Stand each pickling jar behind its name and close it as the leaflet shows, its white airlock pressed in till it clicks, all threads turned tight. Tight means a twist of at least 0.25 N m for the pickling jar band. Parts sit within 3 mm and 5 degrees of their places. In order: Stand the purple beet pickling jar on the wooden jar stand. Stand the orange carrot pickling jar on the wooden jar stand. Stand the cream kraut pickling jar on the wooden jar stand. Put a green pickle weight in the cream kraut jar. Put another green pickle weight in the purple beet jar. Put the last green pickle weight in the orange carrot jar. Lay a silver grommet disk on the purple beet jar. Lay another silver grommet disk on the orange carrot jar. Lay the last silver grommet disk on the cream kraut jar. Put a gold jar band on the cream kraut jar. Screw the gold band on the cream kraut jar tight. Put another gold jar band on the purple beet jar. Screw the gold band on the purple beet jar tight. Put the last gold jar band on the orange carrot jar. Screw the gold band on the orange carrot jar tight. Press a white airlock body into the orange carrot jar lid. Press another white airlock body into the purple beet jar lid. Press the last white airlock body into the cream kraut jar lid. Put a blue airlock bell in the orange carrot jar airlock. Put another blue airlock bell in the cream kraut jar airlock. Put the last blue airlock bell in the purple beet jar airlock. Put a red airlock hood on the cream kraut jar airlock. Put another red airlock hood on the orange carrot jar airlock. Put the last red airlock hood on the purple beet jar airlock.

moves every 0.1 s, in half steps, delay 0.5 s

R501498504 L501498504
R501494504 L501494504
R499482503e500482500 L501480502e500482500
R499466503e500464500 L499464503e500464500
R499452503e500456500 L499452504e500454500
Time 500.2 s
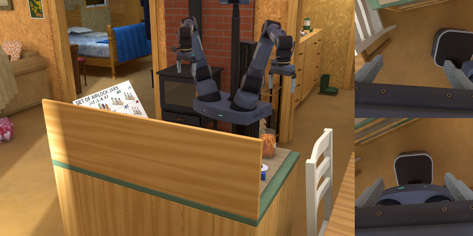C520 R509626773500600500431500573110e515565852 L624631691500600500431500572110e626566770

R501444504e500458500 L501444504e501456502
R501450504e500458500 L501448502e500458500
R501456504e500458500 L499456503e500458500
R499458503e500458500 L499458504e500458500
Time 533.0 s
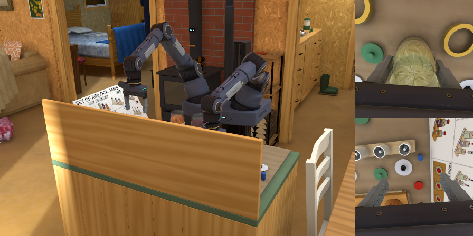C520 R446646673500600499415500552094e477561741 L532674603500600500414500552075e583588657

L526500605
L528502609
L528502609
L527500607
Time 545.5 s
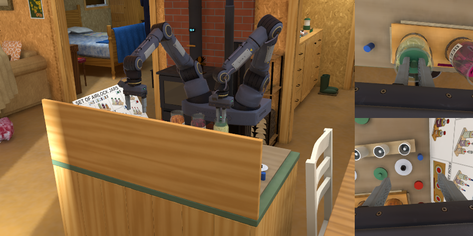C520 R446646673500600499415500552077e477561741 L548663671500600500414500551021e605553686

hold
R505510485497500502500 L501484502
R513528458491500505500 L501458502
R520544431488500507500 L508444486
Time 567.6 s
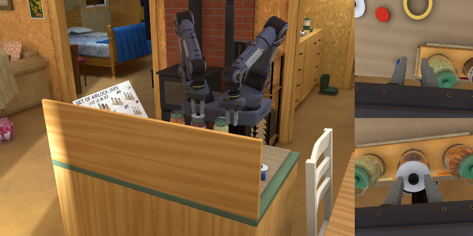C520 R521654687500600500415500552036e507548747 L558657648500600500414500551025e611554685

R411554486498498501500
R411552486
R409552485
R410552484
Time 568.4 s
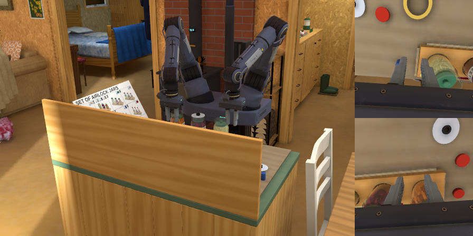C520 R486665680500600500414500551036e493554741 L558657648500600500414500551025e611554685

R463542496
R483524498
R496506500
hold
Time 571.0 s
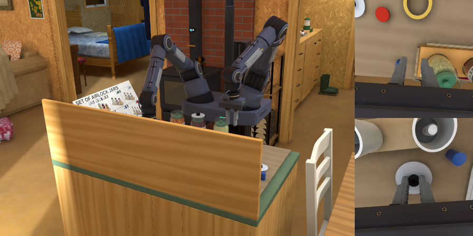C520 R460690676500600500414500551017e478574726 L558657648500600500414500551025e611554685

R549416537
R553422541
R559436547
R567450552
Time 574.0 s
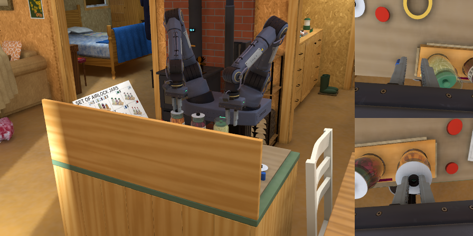C520 R495658703500600500414500551017e494546760 L558657648500600500414500551025e611554685

R484474468 L522520467
R472468442 L537532444
R463476422 L547538429
R456484410 L550542423500502500500
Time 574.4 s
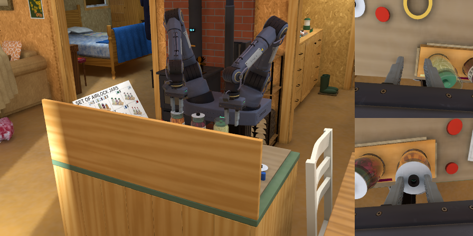C520 R495659703500600500414500552035e494546760 L558657648500600500414500551036e611554685

R457490409 L549542424
R463502422 L550542426
R473526449 L550542426
R485532474 L550540426e514552455
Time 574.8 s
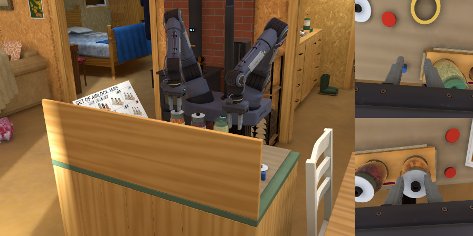C520 R492655698500600500414500551035e493547757 L561660643500600500414500551036e611556681

R495518491 L546540428
L541540439
L527538462
L513528479
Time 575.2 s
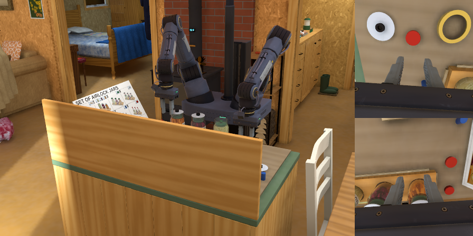C520 R483652679500600500414500552035e491553744 L571669626500600501414500552036e613564672

L503512494
hold
hold
L499498503
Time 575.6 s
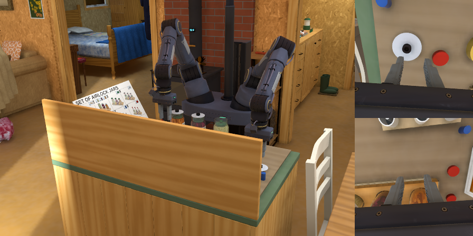C520 R480657673500600500414500551035e490557739 L582679610500600501414500552036e615575664

hold
hold
hold
L498498504
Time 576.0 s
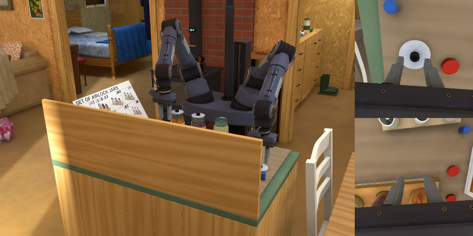C520 R480657673500600500414500551035e490556739 L584684606500600500414500552036e615578661

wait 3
L499514503
L497528502
L497532502
L499526503
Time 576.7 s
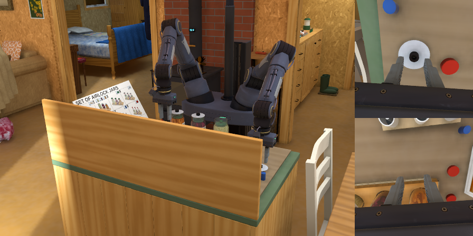C520 R480657673500600500414500551035e490556739 L584684606500600500414500552036e615578661

L501514502
hold
hold
hold
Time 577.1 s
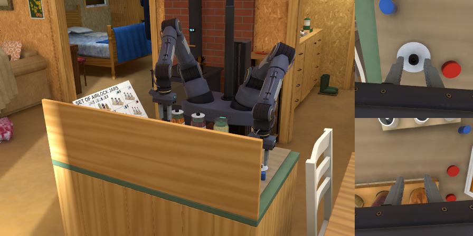C520 R480657673500600500414500551035e490556739 L584687606500600500414500552036e615580660

L499498503500500500464
hold
hold
hold
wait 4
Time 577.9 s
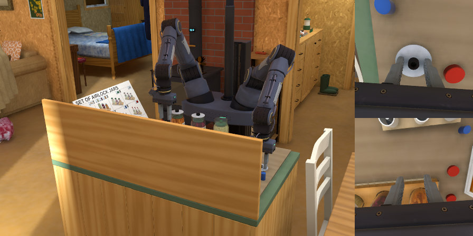C520 R480657673500600500414500551035e490556739 L584691606500600500414500552036e614582659

L494482513
L485454530
L472430548
L464420562
L460418571
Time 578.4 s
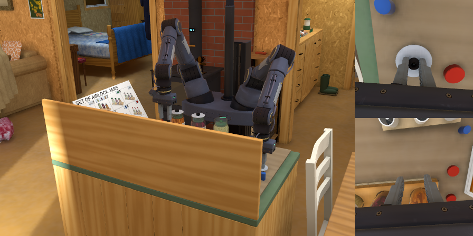C520 R480657673500600500414500551035e490556739 L584691606500600500414500552018e614582659

L458418575501500502500
L457422578
L455426579
L453436582
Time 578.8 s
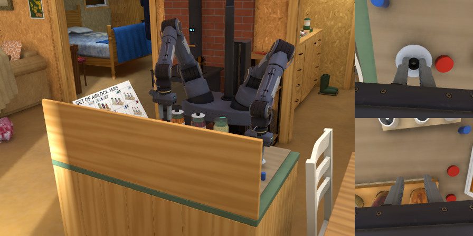C520 R481657673500600500414500552035e490556739 L581683611500600500414500552018e614575663

L449444589
L446458595
L444472599e495480528
L444484599
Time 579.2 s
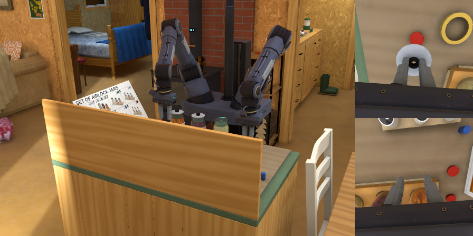C520 R480657673500600500414500551035e490556739 L572666626499600500414500552018e614561676

L444492599
L449502589
L463512565
L479514540
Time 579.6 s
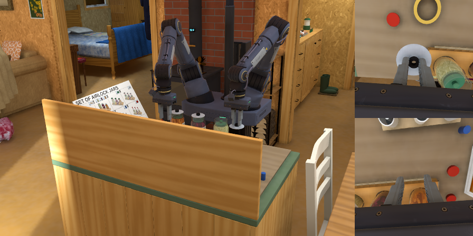C520 R480657673500600500414500552035e490557739 L562654644499600500414500552018e613553687

L490508519
hold
hold
hold
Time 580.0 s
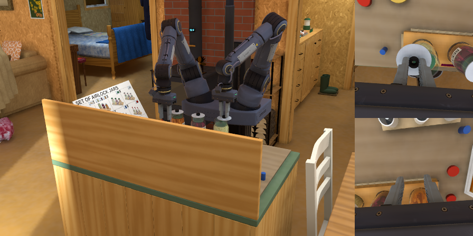C520 R480657673500600500414500551035e490556739 L550653664500600500414500552018e610550690

hold
L505500504
L507502508
L507504508
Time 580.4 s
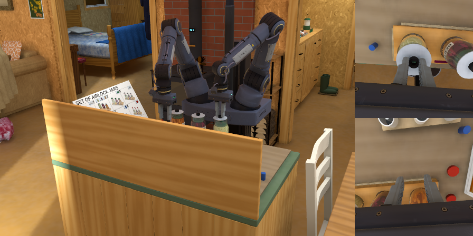C520 R480657673500600500414500551035e490556739 L547655669499600500414499552018e608551690

L504504507
L502508503
L501510502
L501508502
hold
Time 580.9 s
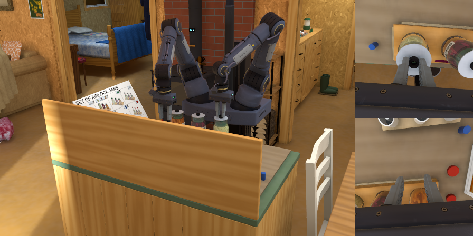C520 R480657673500600500414500551035e490556739 L548655670499600500414499552018e608550690

hold
L501500502500500500540
L501500502500500500540
L499500503500500500540
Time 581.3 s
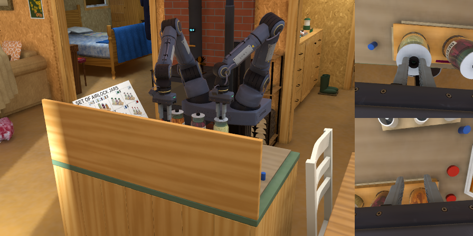C520 R480657673500600500414500551035e490556739 L548657670499600500414499552018e608551690

L499500503500500500540
L501498502500500500540
L501498502500500500540
L501498502500500500527
hold
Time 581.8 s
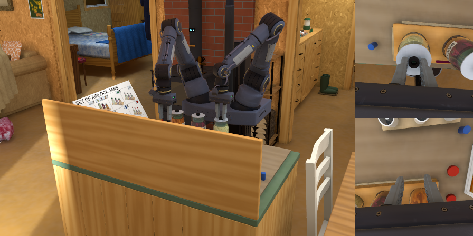C520 R480657673500600500414500551035e490556739 L548657670500600500414500552029e608551690

hold
hold
L500484496
L500460484498500501500
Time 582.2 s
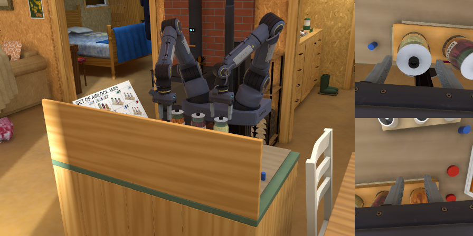C520 R480657673500600500414500551035e490556739 L548657670500600500414500552079e608551689

L499460459497500502500
L499490427493500504500
L498518404491500505500
L499528397491500505500
L500528399491500505500
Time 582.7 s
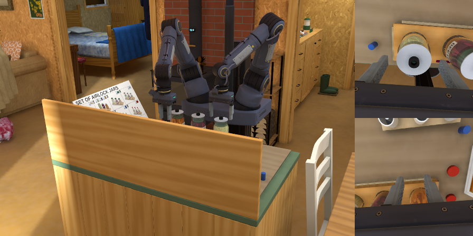C520 R480657673500600500414500551035e490556739 L548657670500600500414500552092e608551690

L500530399491500505500
L499530397490500506500
L498528400490500506500e490540450
L499528402490500506500e492544449
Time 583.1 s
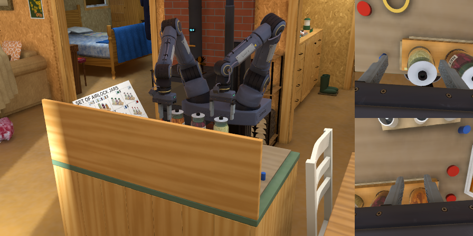C520 R480657673500600500414500551035e490556739 L548653656497600496414500552092e608552687

L499528402490500506500e488548451
L499530397490498506500e486552451
L498528400491498505500
L498528400491500505500
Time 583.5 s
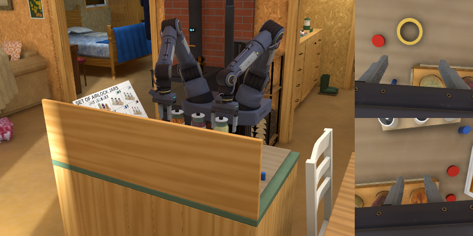C520 R480657673500600500414500551035e490556739 L548660634494599491415499552092e605559678

L499528402489500504500
L497528398489500504500
L498526400490500506500
L496528401490500506500
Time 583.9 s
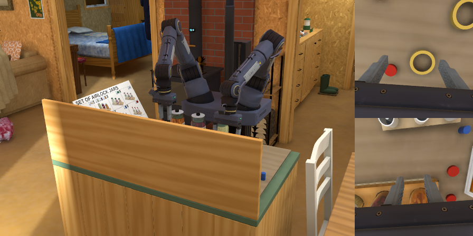C520 R480657673500600500414500551035e490556739 L547666612490598484414499552092e603568667

L497528403490500506500
L495528420491500505500
L498532444493500504500
L497526470495500503500
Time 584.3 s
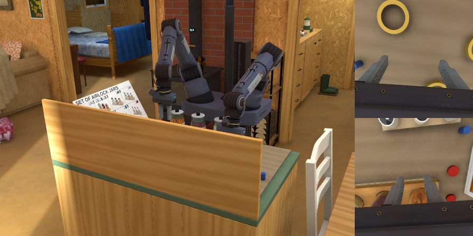C520 R480657673500600500414500551035e490556739 L547673590487597478414500552092e600581658

hold
L498498501
hold
hold
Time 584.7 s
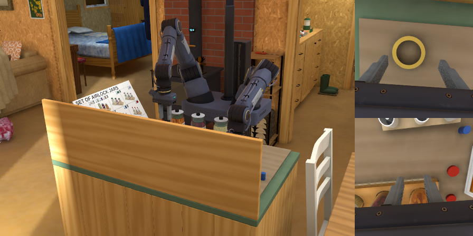C520 R480657673500600500414500551035e490556739 L547679570483595473414500552092e595598650

hold
hold
L499496503
hold
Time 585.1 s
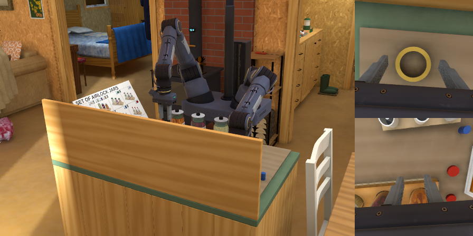C520 R480657673500600500414500551035e490556739 L547683566482594471414500552092e593604649

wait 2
L501514506
L503532510
L505538509497500499500
L502532503
L499518503
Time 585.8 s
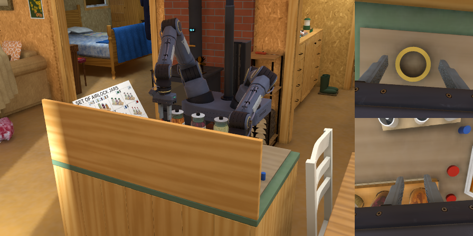C520 R480657673500600500414500551035e490556739 L546682566482594471414500552092e593604649

hold
L501496502500500500500
hold
hold
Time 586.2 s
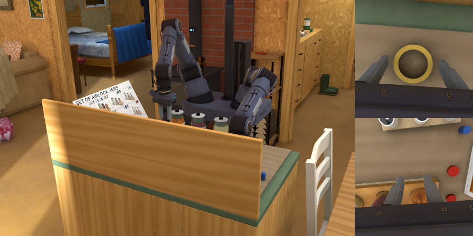C520 R480657673500600500414500551035e490556739 L547688567482594470414500552092e593605649

L499498503500500500460
L499498503500500500460
L500498504500500500460
L500498504500500500460
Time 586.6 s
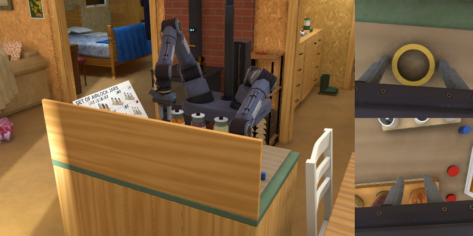C520 R480657673500600500414500551035e490556739 L547691567482594470414500552092e593606648

L501496502500500500460
L501496502500500500490
L500492504500500500490
L500468516500498500490
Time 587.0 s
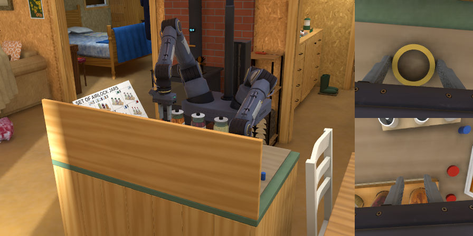C520 R480657673500600500414500551035e490556739 L547691567482594470414500552076e593607648

L500440532500494500500
L499432563500490500500e524412526
L501446590500488500500
L500456604500486500500
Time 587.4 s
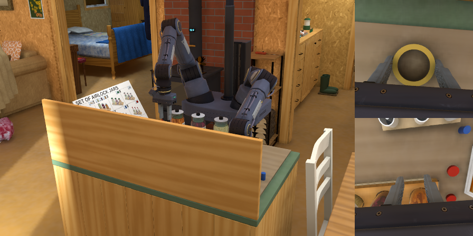C520 R480657673500600500414500551035e490556739 L547690567482594471414500552072e593607648

L501460606502486499500
L502460607502486499500
L502462605502486499500
L501462606500486500500
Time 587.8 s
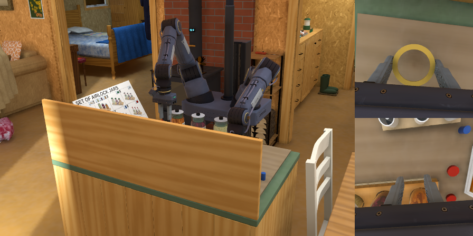C520 R480657673500600500414500551035e490556739 L547680576484594469412500547072e596594652

L500460608500486500500
L501460606502486499500
L501460603502486499500
L501460606502486499500e512456562
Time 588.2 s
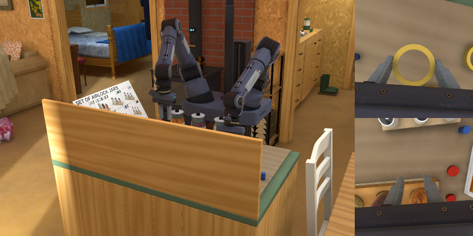C520 R480657673500600500414500552035e490556739 L547672598487594468407500538072e599574663

L502462605502486499500e518464559
L502462605500484500500
L501460606500484500500
L499460607502486499500
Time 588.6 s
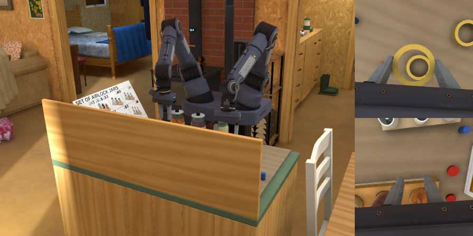C520 R480657673500600500414500551035e490556739 L548663620490594467404500528072e598559677

L499462607502486499500
L501470603502486499500
L502484596502486499500
L500512569500488500500
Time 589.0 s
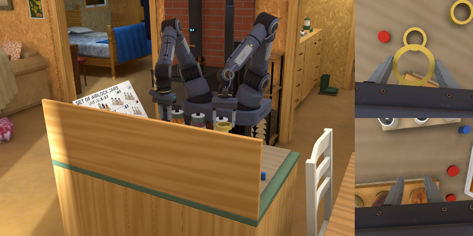C520 R480657673500600500414500551035e490556739 L548655642494594465401500517072e602550691

L498536533500492500500
L499532510
hold
hold
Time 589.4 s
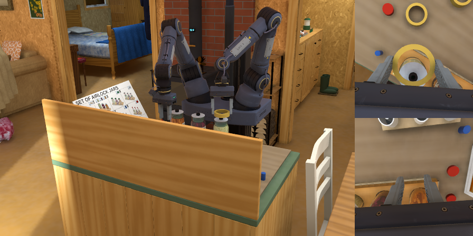C520 R480657673500600500414500551035e490556739 L548649664498594466400500507072e607545702

hold
hold
hold
L500500500
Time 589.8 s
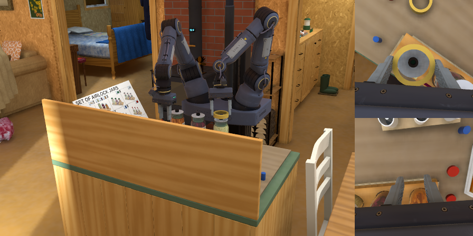C520 R480657673500600500414500552035e490557739 L548654670500594466400500502072e604545703

L502500499
hold
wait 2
L501502502
L501506502
